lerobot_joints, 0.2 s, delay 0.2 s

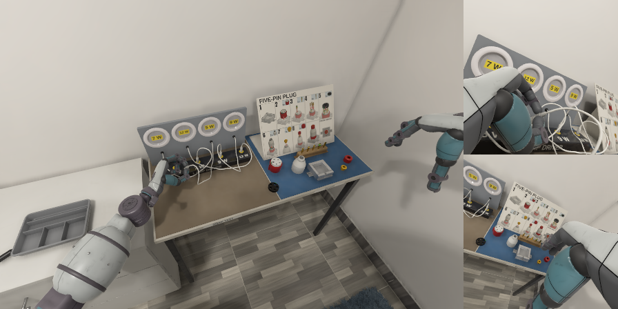R joints 17 138 -37 136 55 -10 73, 427 -477 382, 0 0 -100, 100 0 0, 119, tips 21 -14 152, 30 130 154, 6 130 155. L joints 17 32 -25 97 130 -6 -44, 688 124 112, 43 -82 -37, -86 -26 -44, 0, tips 23 -45 133, 27 -71 135, 9 -55 79. Torso joints 550. Base. Head -5 46. Camera 133 -7 749, 69 -6 -72, -9 -100 0
{"right_j1.pos": 17.4, "right_j2.pos": 138.4, "right_j3.pos": -37.1, "right_j4.pos": 136.5, "right_j5.pos": 54.7, "right_j6.pos": -10.3, "right_j7.pos": 73.0, "right_grip.pos": 100, "right_thumb_x.pos": 21.3, "right_thumb_y.pos": -13.6, "right_thumb_z.pos": 151.9, "right_index_x.pos": 29.9, "right_index_y.pos": 129.6, "right_index_z.pos": 153.6, "right_middle_x.pos": 5.7, "right_middle_y.pos": 130.2, "right_middle_z.pos": 154.5, "left_j1.pos": 16.5, "left_j2.pos": 32.3, "left_j3.pos": -25.0, "left_j4.pos": 96.8, "left_j5.pos": 130.0, "left_j6.pos": -5.5, "left_j7.pos": -43.9, "left_grip.pos": 0, "left_thumb_x.pos": 23.5, "left_thumb_y.pos": -45.2, "left_thumb_z.pos": 132.6, "left_index_x.pos": 27.3, "left_index_y.pos": -70.5, "left_index_z.pos": 134.9, "left_middle_x.pos": 8.8, "left_middle_y.pos": -54.7, "left_middle_z.pos": 78.9, "t1.pos": 550.2, "forward.pos": 0.0, "left.pos": 0.0, "turn_left.pos": 0.0, "pan.pos": -5.0, "tilt.pos": 46.0}

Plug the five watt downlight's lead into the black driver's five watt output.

{"right_j1.pos": 17.5, "right_j2.pos": 138.5, "right_j3.pos": -37.2, "right_j4.pos": 136.4, "right_j5.pos": 54.7, "right_j6.pos": -10.1, "right_j7.pos": 72.9, "right_grip.pos": 100, "right_thumb_x.pos": 21.2, "right_thumb_y.pos": -13.5, "right_thumb_z.pos": 151.9, "right_index_x.pos": 30.0, "right_index_y.pos": 129.5, "right_index_z.pos": 153.6, "right_middle_x.pos": 5.7, "right_middle_y.pos": 130.2, "right_middle_z.pos": 154.5, "left_j1.pos": 10.1, "left_j2.pos": 22.5, "left_j3.pos": -20.0, "left_j4.pos": 101.9, "left_j5.pos": 135.8, "left_j6.pos": 17.3, "left_j7.pos": -42.6, "left_grip.pos": 0, "left_thumb_x.pos": 24.8, "left_thumb_y.pos": -51.8, "left_thumb_z.pos": 129.6, "left_index_x.pos": 28.0, "left_index_y.pos": -65.3, "left_index_z.pos": 132.0, "left_middle_x.pos": 8.8, "left_middle_y.pos": -54.7, "left_middle_z.pos": 78.8, "t1.pos": 549.6, "forward.pos": 0.2, "left.pos": -0.1, "turn_left.pos": 0.0, "pan.pos": -5.1, "tilt.pos": 46.0}
